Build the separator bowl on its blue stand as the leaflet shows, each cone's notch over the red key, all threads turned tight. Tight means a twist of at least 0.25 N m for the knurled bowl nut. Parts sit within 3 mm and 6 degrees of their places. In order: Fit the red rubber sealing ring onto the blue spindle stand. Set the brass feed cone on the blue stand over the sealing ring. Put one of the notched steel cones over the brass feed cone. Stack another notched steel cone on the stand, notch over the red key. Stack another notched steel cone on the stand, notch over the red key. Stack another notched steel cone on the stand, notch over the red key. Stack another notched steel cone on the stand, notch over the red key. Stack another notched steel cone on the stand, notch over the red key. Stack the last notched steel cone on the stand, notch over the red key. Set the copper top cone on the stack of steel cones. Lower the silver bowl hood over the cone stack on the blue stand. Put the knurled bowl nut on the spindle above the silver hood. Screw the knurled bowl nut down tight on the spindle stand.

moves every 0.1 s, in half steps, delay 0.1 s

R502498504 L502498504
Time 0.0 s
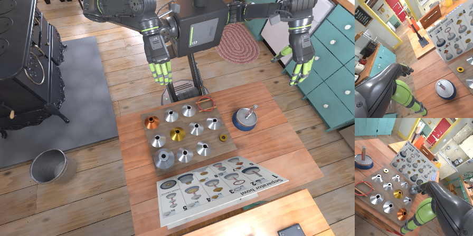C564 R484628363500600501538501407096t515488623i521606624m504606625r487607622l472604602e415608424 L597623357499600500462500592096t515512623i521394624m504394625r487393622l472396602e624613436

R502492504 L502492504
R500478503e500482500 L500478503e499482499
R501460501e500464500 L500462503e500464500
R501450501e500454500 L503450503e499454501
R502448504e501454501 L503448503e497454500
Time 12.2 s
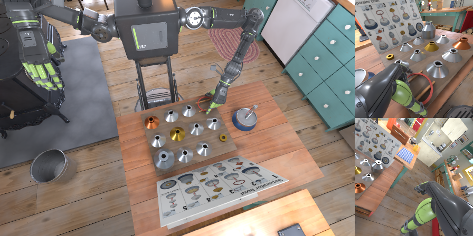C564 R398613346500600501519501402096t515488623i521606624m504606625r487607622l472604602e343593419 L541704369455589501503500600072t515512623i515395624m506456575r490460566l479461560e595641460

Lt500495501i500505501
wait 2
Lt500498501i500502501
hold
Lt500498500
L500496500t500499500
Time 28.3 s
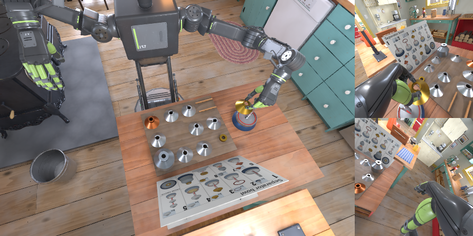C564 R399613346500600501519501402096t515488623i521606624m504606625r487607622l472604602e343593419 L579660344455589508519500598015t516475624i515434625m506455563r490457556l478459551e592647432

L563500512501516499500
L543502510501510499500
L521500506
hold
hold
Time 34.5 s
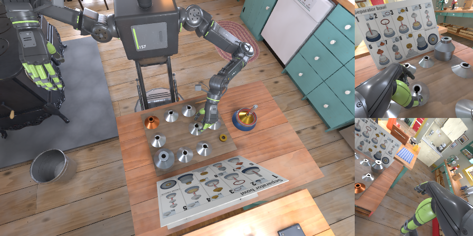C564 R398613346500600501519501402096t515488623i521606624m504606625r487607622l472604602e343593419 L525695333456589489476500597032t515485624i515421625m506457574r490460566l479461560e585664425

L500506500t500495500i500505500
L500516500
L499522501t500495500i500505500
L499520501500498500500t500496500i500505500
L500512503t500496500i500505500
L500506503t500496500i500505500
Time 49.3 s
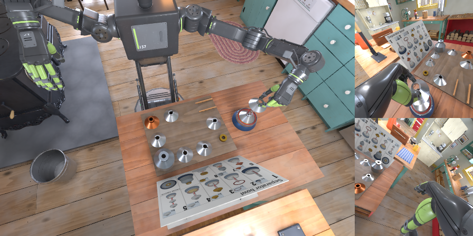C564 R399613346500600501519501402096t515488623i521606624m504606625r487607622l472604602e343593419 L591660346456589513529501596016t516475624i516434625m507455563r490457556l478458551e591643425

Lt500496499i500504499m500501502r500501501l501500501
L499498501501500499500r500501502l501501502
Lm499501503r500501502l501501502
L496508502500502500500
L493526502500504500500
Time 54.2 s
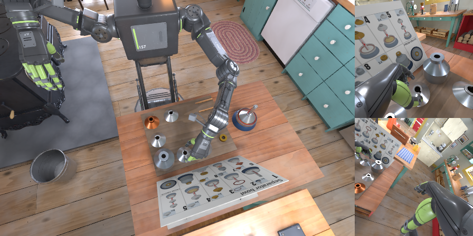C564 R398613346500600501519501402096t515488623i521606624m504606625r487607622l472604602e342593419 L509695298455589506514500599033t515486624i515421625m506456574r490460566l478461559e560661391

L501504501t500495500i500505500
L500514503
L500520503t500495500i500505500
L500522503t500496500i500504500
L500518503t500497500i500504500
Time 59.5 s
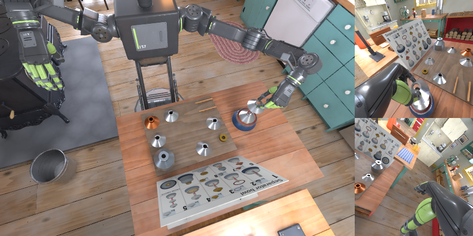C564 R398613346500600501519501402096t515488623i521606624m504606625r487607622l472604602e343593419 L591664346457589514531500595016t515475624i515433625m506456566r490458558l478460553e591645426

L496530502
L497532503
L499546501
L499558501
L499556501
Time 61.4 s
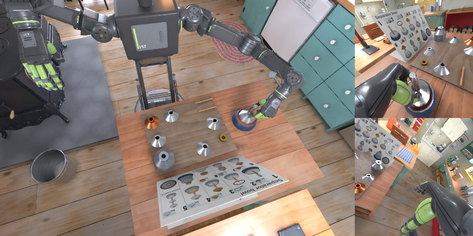C564 R399613346500600501519501402096t515488623i521606624m504606625r487607622l472604602e343593419 L590686346457589515532499595021t515479624i515430626m506456566r490458559l478460553e590653428

L504420501t500504500i500494500m500500506r500502504e504466487
L494404497r500501503l500500502e502460486
L467420480m500500503
L436452460r500500502l500500502
L415494445l500500502
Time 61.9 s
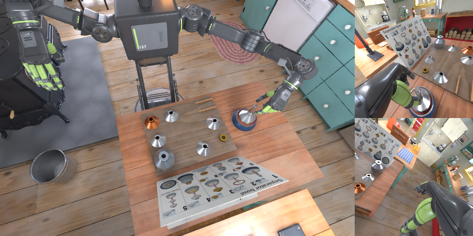C564 R399613346500600501519501402096t515488623i521606624m504606625r487607622l472604602e343593419 L588667344457589515532500595033t515486624i515421626m506456573r490460564l478460556e590646424

L406522437499500501500
L403536434r500499501
L404536435
L403536437l501501501
L405538438e464516453
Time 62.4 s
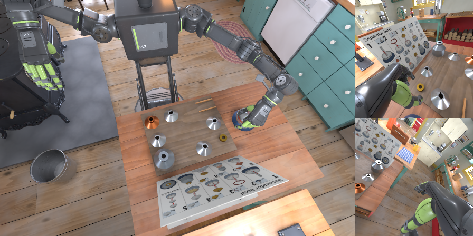C564 R398613346500600501519501402096t515488623i521606624m504606625r487607622l472604602e343593419 L564672327457589515532500595033t515486625i515420626m506457574r490460566l478460558e584651413

L406540437
L412544439
L422554446499498501500
L436558457
L461554474499498499500
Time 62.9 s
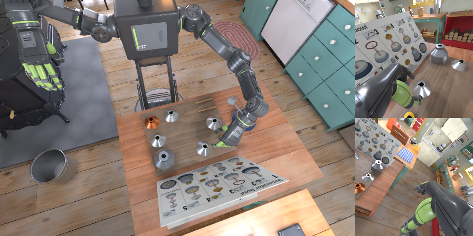C564 R398613346500600501519501402096t515488623i521606624m504606625r487607622l472604602e342593419 L539685310457589515532500595033t515486625i515420626m506457574r490459566l479461559e572656399

L484544491
L499522499
L501506501
hold
hold
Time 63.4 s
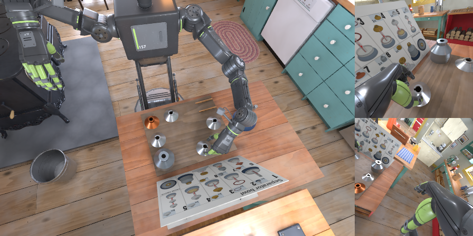C564 R398613346500600501519501402096t515488623i521606624m504606625r487607622l472604602e342593419 L534695306457589514531500595033t515486625i515420626m506457574r490459566l479461559e567660396

hold
hold
hold
L503496503
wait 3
L496508504t500495500i500505500
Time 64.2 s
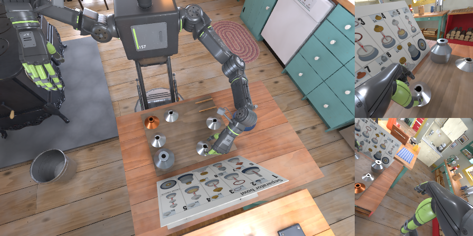C564 R398613346500600501519501402096t515488623i521606624m504606625r487607622l472604602e342593419 L534695306457589514531500595033t515486625i515420626m506457574r490459566l479461559e567660396

L495518506500502500500
L496522504t500495500i500505500
L497520503t500496500i500506500
L500514503t500496500i500506500
L500506503t500496500i500506500
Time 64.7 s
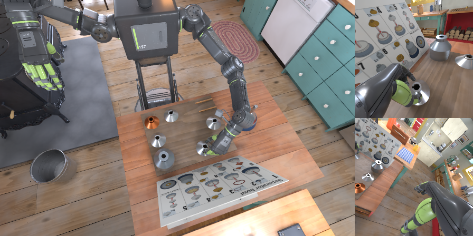C564 R398613346500600501519501402096t515488623i521606624m504606625r487607622l472604602e342593419 L533700307457589515532500595022t515480625i515428626m507457574r490459566l479461559e567662397

Lt500496500i500506500
Lt500499499i500502499
Lt500495499i500506498m500500499r500500499
Lt500493498i501507498m500500497r500500497l500500498
Lt500493499
Lt500493499m500500497r500500497l500500497
Li500506499m500500497r500500497
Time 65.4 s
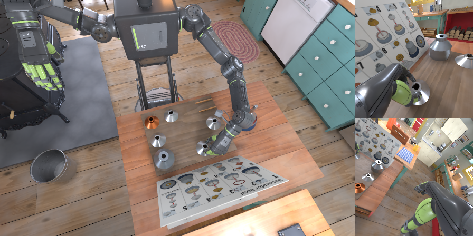C564 R398613346500600501519501402096t515488623i521606624m504606625r487607622l472604602e342593419 L533700307457589515532500595017t516477624i516433625m507457572r490460564l479461558e566662397

Lm500500497l500499498
L501498501m500500497r500499498
hold
L501496501
L500494503
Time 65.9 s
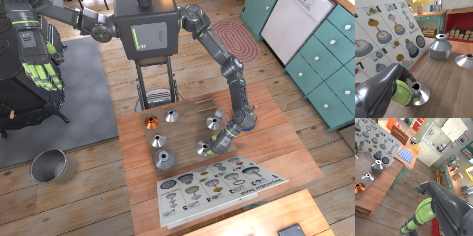C564 R398613346500600501519501402096t515488623i521606624m504606625r487607622l472604602e342593419 L533700307457589515532500595017t516476624i515433625m507456567r490459560l478460555e566662397

L500492503t500493499i501507499l501500499
L500488503t500492498i501508498r500500499
L500474503t500494499i501506499m500499498r500499498l500499498
L504460504499498501500t500495499i500505499m500499499l500500499
L513444512499484501500e532478519
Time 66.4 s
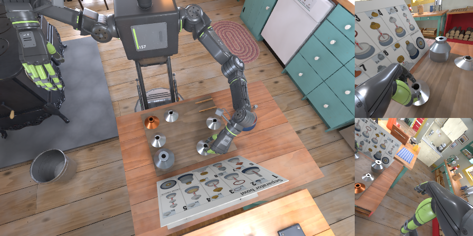C564 R398613346500600501519501402096t515488623i521606624m504606625r487607622l472604602e342593419 L533696307457589515532500595016t515476624i515434625m507456566r490458559l479459553e567661397

L525434523500468500500m500500501
L537438534500454500500r500500501
L541448541500444503500t501494499i501507498
L544460541500440503500t501493499i501508498m500500499r499500500
L542464540501438501500t501492499i501509498m500500498r499500498l500499499
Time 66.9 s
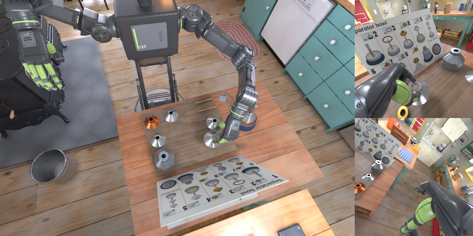C564 R398613346500600501519501402096t515488623i521606624m504606625r487607622l472604602e342593419 L542681313455589497493500600016t515476624i515434625m507456566r490458559l479460553e580656409

L542468540501438501500t501490498i502509498m500499498
L542470540500440503500t501489498i502510498m500499498r500499498l500499498
L542470537500440503500i502511497r500499498
L542470537501438501500m500500499
L542468537501438501500
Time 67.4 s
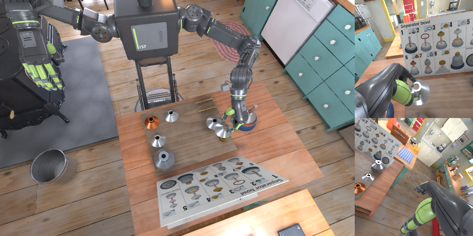C564 R398613346500600501519501402096t515488623i521606624m504606625r487607622l472604602e343593419 L554673322464589472440500580016t515475624i516434625m507455564r490457556l478458551e588652423

L542468537500438500500
L542470537500438500500
L541472535501440501500e498486487
L544472535501440501500e497484483
L548474537503438500500e492488476
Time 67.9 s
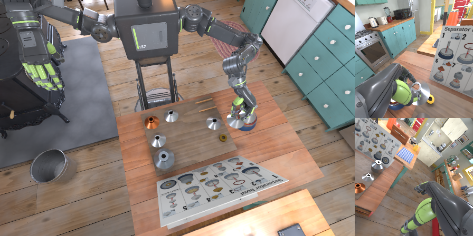C564 R398613346500600501519501402096t515488623i521606624m504606625r487607622l472604602e343593419 L567665331484589456406500534016t515475624i516434625m507455563r490457556l478458551e589649423

L552476541503438500500e494490480
L554478542501438501500e497484486
L557486545501442501500e509456505
L559492545501450501500e515428519
L554498542501462501500e514442524
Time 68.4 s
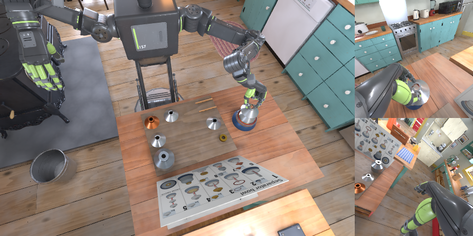C564 R398613346500600501519501402096t515488623i521606624m504606625r487607622l472604602e343592419 L582660342510589455402500479016t515475624i516434625m507455563r490457556l478458551e589643421

L541502533501474501500t502489497e511470521
L522504518t502490498i501509498m500500499e506490508
L507500507501496501500t501494499i500505499e500498503
L499498501t501496499i500504499m500501502r500500501l501500501e500500497
Lr500501502l501501502e499500499
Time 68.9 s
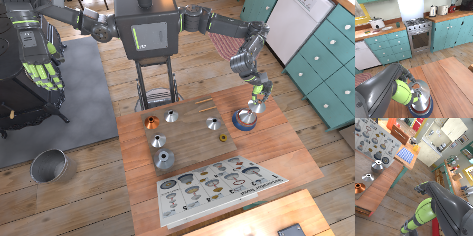C564 R398613346500600501519501402096t515488623i521606624m504606625r487607622l472604602e343593419 L590660347516589458407500463016t516475624i515434626m507455562r490457556l478458551e591635425

Lm500501503r500501502
Lt500495499r500501502
L499498501
hold
hold
L499520501
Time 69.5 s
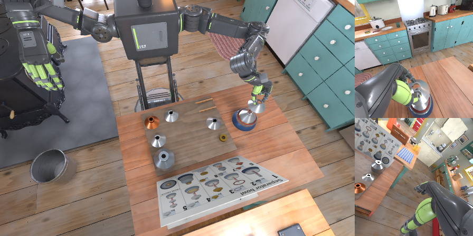C564 R398613346500600501519501402096t515488623i521606624m504606625r487607622l472604602e343592419 L590660347516589458407500464016t516476624i515434625m507456566r490458559l479459553e591635425

L497542503
L500544503
L500538503
L499542501
L499550501e500512503
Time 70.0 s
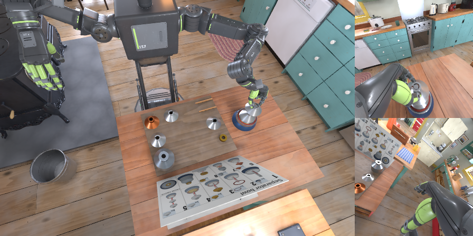C564 R398613346500600501519501402096t515488623i521606624m504606625r487607622l472604602e343592419 L590669347516589458407500463016t516476624i515433625m507456566r490458559l479459553e591638426

L499556501e500510503
L499554501
L499542501
L499524501
L499510501
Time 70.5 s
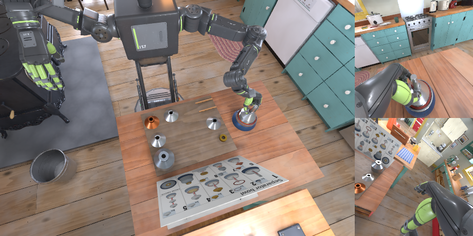C564 R398613346500600501519501402096t515488623i521606624m504606625r487607622l472604602e343593419 L590684347517589458407500463016t516475624i515433625m507456566r490458559l479459553e591642427

Lt500496499i501507498m500500501l500500501
Lt500494499i501508498
Lt499493499i501509498m500499499r500499499l500500499
Lt499492499i501510498m500499498r500499498l500499498
Lt500496499i501505499m500500499r500500499l500500499
Lt501500500i500500499m500501501r500501501l500500501
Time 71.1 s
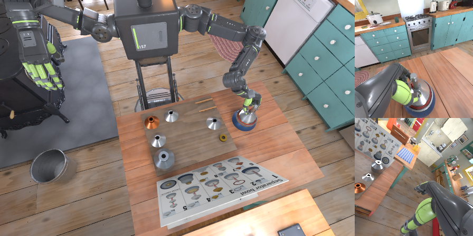C564 R398613346500600501519501402096t515488623i521606624m504606625r487607622l472604602e343593419 L590684347517589457407500463016t516475624i515433625m507456565r490458558l478459553e591642427

L500504500t500503500i500498500
L500502500t500505500i500496500
L499486501t500510500i500489501m500500503r500500502l500500502
L497460506t499510500i499488500m500500505l501501504
L495426509500502500500t499505500i499492500m499500506r500500502
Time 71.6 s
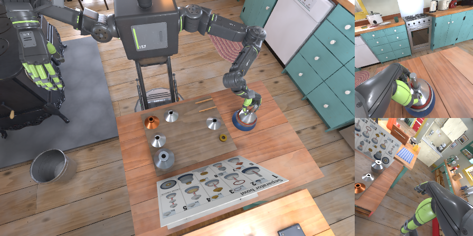C564 R398613346500600501519501402096t515488623i521606624m504606625r487607622l472604602e343593419 L590684347517589458407500464024t516481624i515427625m507457567r490459560l478459554e591642427

L493396507500504500500i500498500r500500502l501501503
L465408505503518500500i500501500m500500503r500500502l500501502
L417454507506542500500r500500502e500480497
L384498507506560500500m500500501r500500502l500500501e501488501
L374518508506566500500r500500502
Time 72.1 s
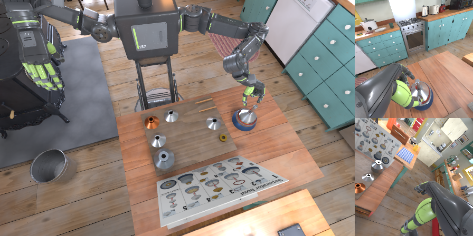C564 R398613346500600501519501402096t515488623i521606624m504606625r487607622l472604602e343592419 L580665349509590457402500479033t515486624i515420625m506457574r490459563l478461559e591636426

L374528508507566501500
L376532507508566500500r500501501
L373534507507566498500r500501501
L374532506507566498500e488510466
L373532504507566498500e482508458
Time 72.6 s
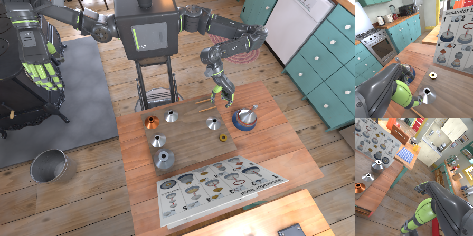C564 R398613346500600501519501402096t515488623i521606624m504606625r487607622l472604602e343593419 L545672350486593465408501539032t515486624i515420625m506457574r490460566l478461559e590638422

L374528506506566497500e474514451
L373530504504566496500e473516447
L376534504504566496500e463520443
L380540503504566496500e463520446
L394552502503566497500e469522460
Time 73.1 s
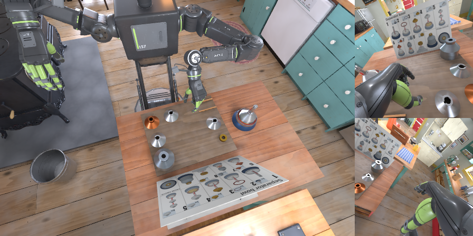C564 R398613346500600501519501402096t515488623i521606624m504606625r487607622l472604602e342592419 L510681352474595484449501586032t515486624i515420625m506457574r490460566l478461559e582642408

L421558503501558496500
L458554501500542497500
L486536500500524500500
L499518501
L504504501499502501500
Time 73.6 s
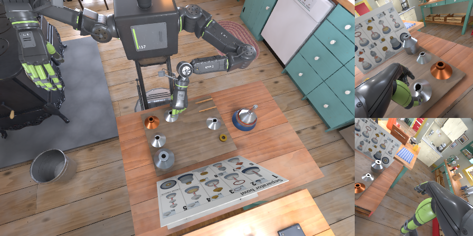C564 R398613346500600501519501402096t515488623i521606624m504606625r487607622l472604602e343593419 L491694352473596498492500600032t515486624i515420625m506457574r490460566l478461559e577648402

hold
hold
L499504499500498500500t500495500i500505500
L497512494
L498516496500498500500t500495500i500505500
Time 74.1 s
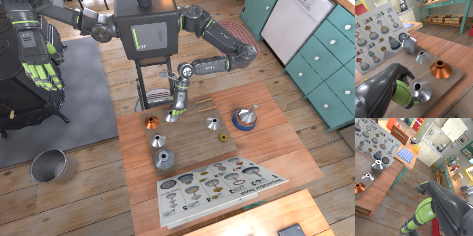C564 R398613346500600501519501402096t515488623i521606624m504606625r487607622l472604602e343593419 L492696352473596498492500600031t515485624i515422625m506457574r490460566l478461559e577649403

L500516497500498500500t500496500i500505500
L500510500t500497500i500505500
L500504503t500497500i500505500
Lt500501500i500505500
Li500505500
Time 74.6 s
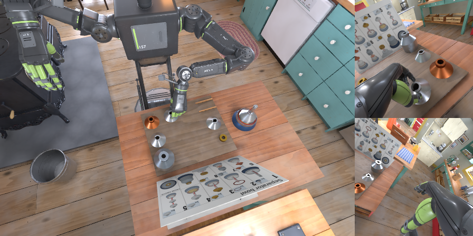C564 R398613346500600501519501402096t515488623i521606624m504606625r487607622l472604602e343593419 L491699351473596498491500600021t515479624i515429626m506457574r490460566l478461559e576651402

Lt500497499i501504499
Lt500491499i501506499m500500498r500500498l501500499
Lm500500497r500500497l501500497
Lt500491499i500506499m500500497r500500497
Lm500500497r500500497l500500498
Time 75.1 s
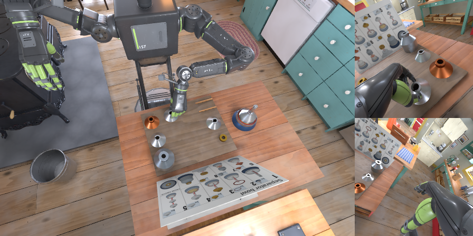C564 R398613346500600501519501402096t515488623i521606624m504606625r487607622l472604602e343593419 L491699351473596498491500600019t515478624i516432626m506457572r490460564l479461557e576651402

Lt500493499m500500497l500499498
L503500500r500499498
L503498500
L503496500
L501496501
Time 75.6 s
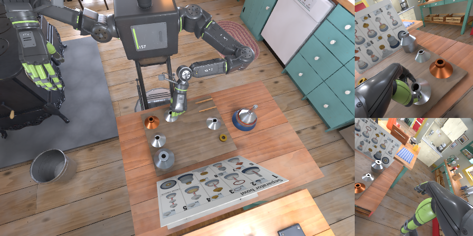C564 R398613346500600501519501402096t515488623i521606624m504606625r487607622l472604602e343593419 L491699351473596498491500600018t515477624i515433625m506457568r490459561l479460555e576651402

L501494501t501492499i501507499m500499499r500499499
L501490501l500500499
L501476501t501495499i501505499m500500498
L506460503t500495499m500500499
L523442502500494500500
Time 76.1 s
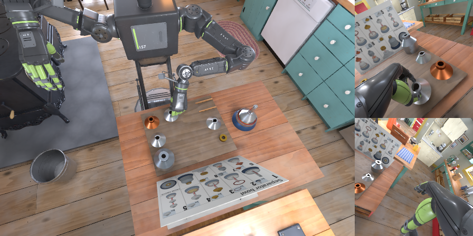C564 R398613346500600501519501402096t515488623i521606624m504606625r487607622l472604602e343593419 L491695351473596498491500600017t516476624i515433626m506456567r490458560l478460554e576650402

L548430501500486500500i500505499e525454523
L578434502500476500500e538452544
L602442499500468500500
L613454499500466500500
L617456498500466500500t501494499i501507499
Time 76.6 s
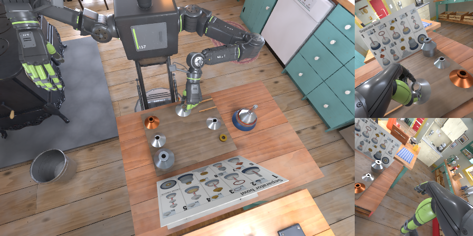C564 R398613346500600501519501402096t515488623i521606624m504606625r487607622l472604602e343593419 L510679350473596492471500596017t515476624i515433626m506456566r490458560l478460554e584639411

L617460498500466500500t501495499i501505499r500500499
L617460498500466500500
L615460498500466500500t500494499i500506498e520482560
L616458496500464497500t500495499i500505499e515482555
L617460498500464497500e510486545
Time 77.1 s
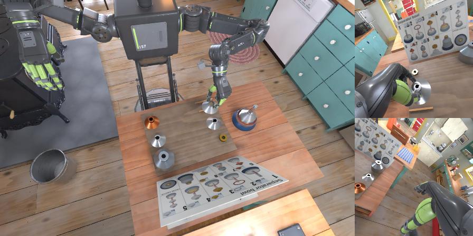C564 R398613346500600501519501402096t515488623i521606624m504606625r487607622l472604602e342592419 L543668349477596484442500582017t516476624i515433625m506456566r490458559l478460554e593635430

L617464498500466500500t500494499i501506499e509492544
L617466495500466500500
L617472495499468499500
L610482496499472499500
L599492497500476500500t500495499i501505499
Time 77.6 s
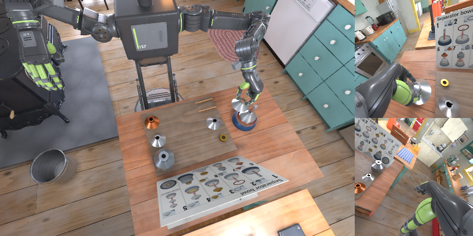C564 R398613346500600501519501402096t515488623i521606624m504606625r487607622l472604602e343593419 L575660348483596478420500560017t516476624i515433626m506456566r490458559l478460554e595633441

L575498499501484499500i501506498
L550500500500490497500t500493499i501507498
L525500499t500494499i500506499m500500499l500499499
L507498501t500495499i500505499
Lm500500501
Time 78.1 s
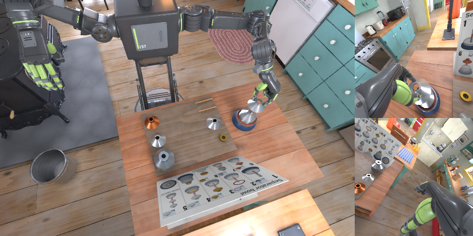C564 R399613346500600501519501402096t515488623i521606624m504606625r487607622l472604602e343593419 L591660347486596477414500550017t515476624i515433626m506456566r490458559l478459553e595633444

Lm500500501l501501501
L499500501
L500520500500502500500
L501540499500506500500
L500542500
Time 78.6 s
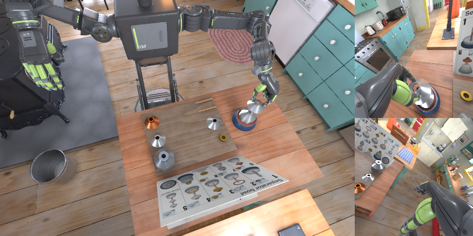C564 R398613346500600501519501402096t515488623i521606624m504606625r487607622l472604602e343592419 L591663347486596477414500551017t515476624i515433625m506456566r490458559l479460554e595634444

L500534500499502501500
L499538501
L499544501
L499548501
L499550501
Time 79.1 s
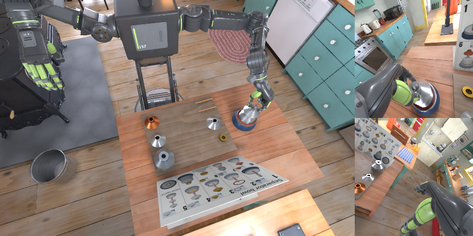C564 R398613346500600501519501402096t515488623i521606624m504606625r487607622l472604602e343592419 L591675347485596477415500553017t515476624i515433625m506456566r490458559l479460554e596636447

L499538501
L499524501
L499510501
hold
Lt500494499i501506499
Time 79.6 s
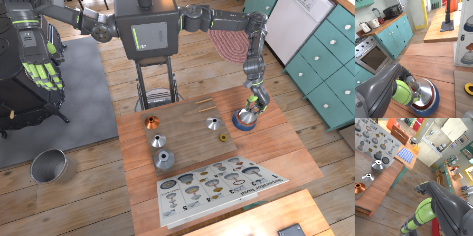C564 R398613346500600501519501402096t515488623i521606624m504606625r487607622l472604602e343592419 L591683347485596476415500553017t515476624i515433625m506456566r490458559l479460554e596638447

Lt500493498i501508498m500500499l500499499
Lt500494499i501506499
Lt500498500i500502500l501500500
L499502501t500501500i500499500m500500501l500501501
L499500501t500503500i500497500
L499496501t500505500i500495500
L502476504t500511500i500488500m500501503r500501503l500500502
L503452506t500507500m500500505r500501505l500501504
L500422506i500494500m500500506e501482499
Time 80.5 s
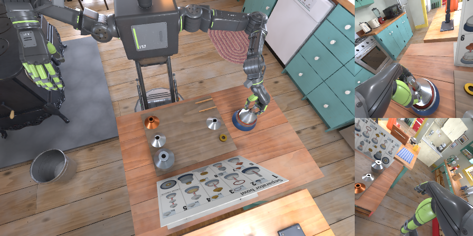C564 R398613346500600501519501402096t515488623i521606624m504606625r487607622l472604602e343593419 L591681347485596476415500553026t515482624i515426626m506456567r490459560l478460554e596637447

Re500498500 L490408502i500499500r500501503e500478486
L450446495500490500500i500501500m500500503r500500502l501500502e496488466
L409500489501482499500r500500502e494500439
L391536485501478499500e489506424
L392552484500478500500
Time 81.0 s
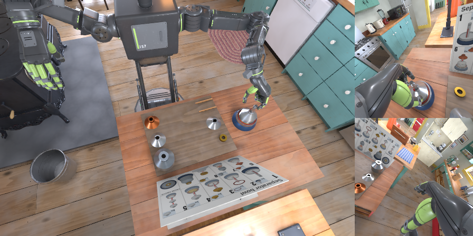C564 R398613346500600501519501402096t515488623i521606624m504606625r487607622l472604602e343592419 L581667346487596475412500547033t515486624i515420626m506457574r491460565l479461559e595634441

L398562486501478501500
L402566488501480501500
L416572490500482500500
L433572492500484500500e464528430
L460560496500488500500e475524457
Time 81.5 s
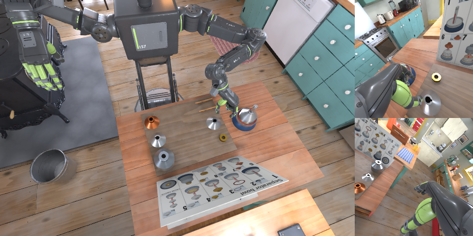C564 R398613346500600501519501402096t515488623i521606624m504606625r487607622l472604602e343592419 L554684342492596474404500529033t515486624i515421626m506457574r491460566l479461559e588641418

L482544499500494500500e488520481
L494524503
hold
L501498501
hold
